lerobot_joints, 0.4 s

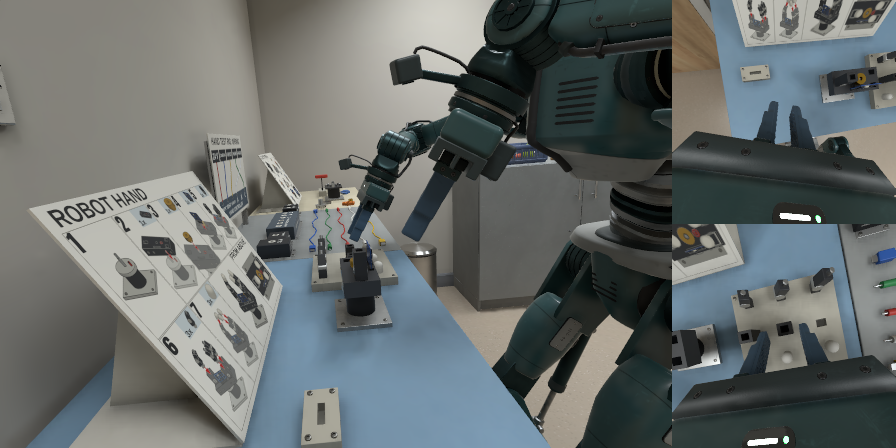R joints 68 50 -82 122 -134 80 73, 463 -175 93, 48 1 -88, 1 -100 -1, 42. L joints 78 75 -71 132 -106 73 39, 425 247 206, 47 -17 -86, -34 -94 0, 18. Torso joints 386. Base. Camera 520 631 301, -2 -97 -22, -100 4 -8
{"right_j1.pos": 67.8, "right_j2.pos": 50.2, "right_j3.pos": -82.1, "right_j4.pos": 122.5, "right_j5.pos": -134.3, "right_j6.pos": 80.3, "right_j7.pos": 73.4, "right_grip.pos": 38, "left_j1.pos": 78.1, "left_j2.pos": 74.7, "left_j3.pos": -71.5, "left_j4.pos": 132.4, "left_j5.pos": -106.1, "left_j6.pos": 73.3, "left_j7.pos": 39.2, "left_grip.pos": 16, "t1.pos": 385.9, "forward.pos": 0.0, "left.pos": 0.0, "turn_left.pos": 0.0}

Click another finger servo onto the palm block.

{"right_j1.pos": 67.3, "right_j2.pos": 50.0, "right_j3.pos": -82.3, "right_j4.pos": 121.9, "right_j5.pos": -135.0, "right_j6.pos": 79.8, "right_j7.pos": 73.3, "right_grip.pos": 38, "left_j1.pos": 78.1, "left_j2.pos": 74.7, "left_j3.pos": -71.5, "left_j4.pos": 132.4, "left_j5.pos": -106.1, "left_j6.pos": 73.3, "left_j7.pos": 39.2, "left_grip.pos": 16, "t1.pos": 385.9, "forward.pos": 0.0, "left.pos": 0.0, "turn_left.pos": 0.0}
